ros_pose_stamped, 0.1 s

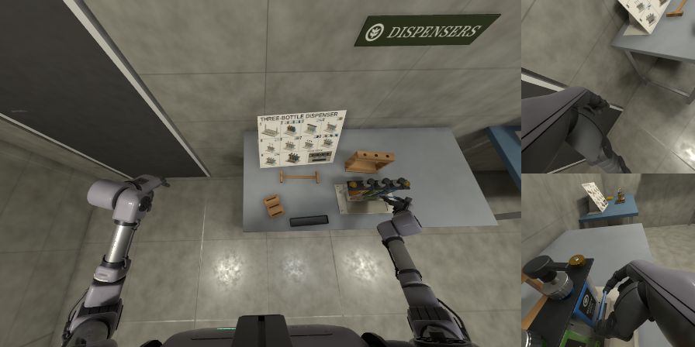R 388 -636 89, 67 9 -74, -11 -97 -21, 29, tips 14 15 124, 23 73 125, 5 45 62, -12 43 56, -28 40 51. L 394 404 240, -22 22 -95, -92 26 28, 96, tips 15 12 123, 26 -105 124, 5 -106 125, -16 -106 122, -40 -102 103. Base. Camera 216 -2 917, 36 -1 -93, -3 -100 0
right_pose: {position: {x: 0.3884, y: -0.6357, z: 0.0894}, orientation: {x: -0.929, y: 0.088, z: -0.351, w: 0.081}}
right_gripper: {position: 0.0295}
right_thumb: {thumb_x: 0.0137, thumb_y: 0.0146, thumb_z: 0.1242}
right_index: {index_x: 0.0228, index_y: 0.0730, index_z: 0.1251}
right_middle: {middle_x: 0.0050, middle_y: 0.0452, middle_z: 0.0625}
right_ring: {ring_x: -0.0118, ring_y: 0.0431, ring_z: 0.0556}
right_little: {little_x: -0.0277, little_y: 0.0400, little_z: 0.0509}
left_pose: {position: {x: 0.3939, y: 0.4038, z: 0.2398}, orientation: {x: 0.587, y: -0.794, z: -0.157, w: 0.024}}
left_gripper: {position: 0.0960}
left_thumb: {thumb_x: 0.0150, thumb_y: 0.0120, thumb_z: 0.1231}
left_index: {index_x: 0.0259, index_y: -0.1054, index_z: 0.1244}
left_middle: {middle_x: 0.0050, middle_y: -0.1062, middle_z: 0.1253}
left_ring: {ring_x: -0.0161, ring_y: -0.1064, ring_z: 0.1217}
left_little: {little_x: -0.0397, little_y: -0.1020, little_z: 0.1032}
base: {forward: 0.0000, left: 0.0000, turn_left: 0.000}

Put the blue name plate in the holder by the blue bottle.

right_pose: {position: {x: 0.3884, y: -0.6347, z: 0.0764}, orientation: {x: -0.929, y: 0.088, z: -0.351, w: 0.080}}
right_gripper: {position: 0.0147}
right_thumb: {thumb_x: 0.0187, thumb_y: 0.0356, thumb_z: 0.1202}
right_index: {index_x: 0.0208, index_y: 0.0537, index_z: 0.1200}
right_middle: {middle_x: 0.0050, middle_y: 0.0452, middle_z: 0.0624}
right_ring: {ring_x: -0.0116, ring_y: 0.0423, ring_z: 0.0563}
right_little: {little_x: -0.0274, little_y: 0.0397, little_z: 0.0512}
left_pose: {position: {x: 0.3936, y: 0.4039, z: 0.2400}, orientation: {x: 0.587, y: -0.794, z: -0.158, w: 0.024}}
